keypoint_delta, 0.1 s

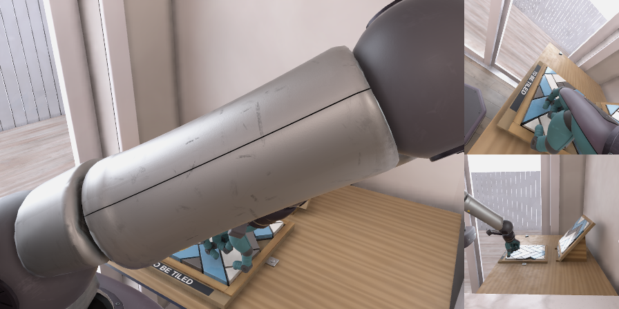R -12 467 546, 0 100 0, -81 0 59, 21, tips 17 22 106, 17 72 108, 6 44 74, -10 40 66, -22 39 59. Base. Camera 501, 0 40 92, 100 0 0

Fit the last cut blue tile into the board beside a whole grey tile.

R456486538488501489499501501t500499501i500500500m500500500r500500500l501500500 B500500500
